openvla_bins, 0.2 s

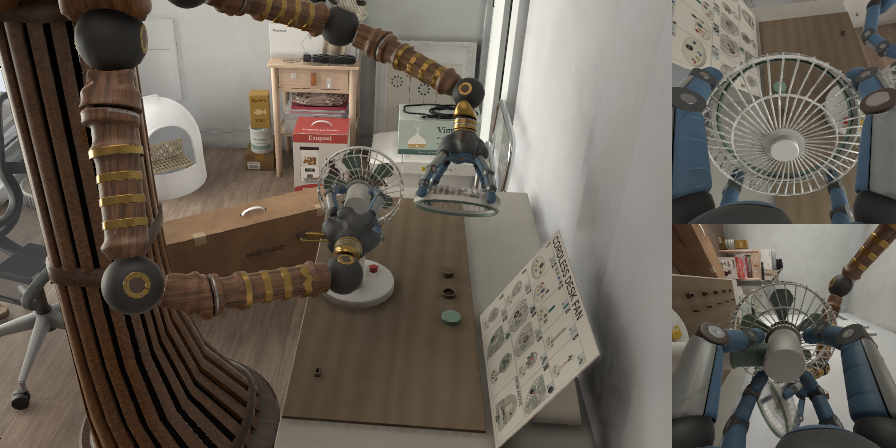R 50 -44 1676, 12 -52 84, 70 -55 -44, 80, tips 0 -50 179, 50 0 179, 0 50 179, -49 0 179. L 305 -57 1778, -12 98 -12, -82 -17 -54, 195, tips 0 115 175, 115 1 175, 0 -113 176, -115 1 175. Base. Camera 1886, 0 -86 -52

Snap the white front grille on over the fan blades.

128 126 131 128 128 128 105 128 128 128 128 128 128 128 128 128 128 128 128 115 94 155 98 99 137 253 128 126 129 126 128 128 127 130 128 130 128 128 128 128 128
